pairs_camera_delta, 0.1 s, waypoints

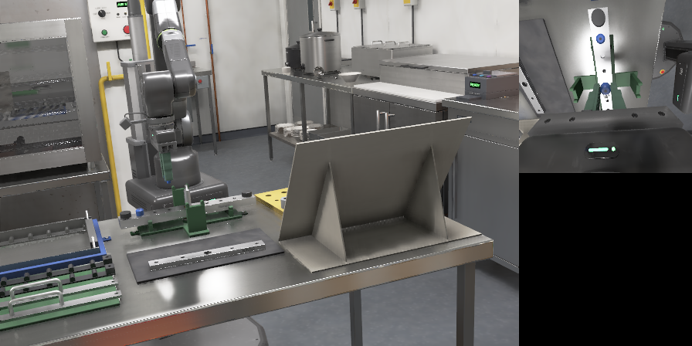R -235 4 1532, 8 96 26, -33 -22 92, 18. Base. Camera 524, -8 -96 -26

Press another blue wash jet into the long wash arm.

position x=-37 y=+35 z=-9 rotation rx=-0.1 ry=+0.3 rz=+0.3 grip=-18 | base forward=+0 left=-1 turn_left=+0.0
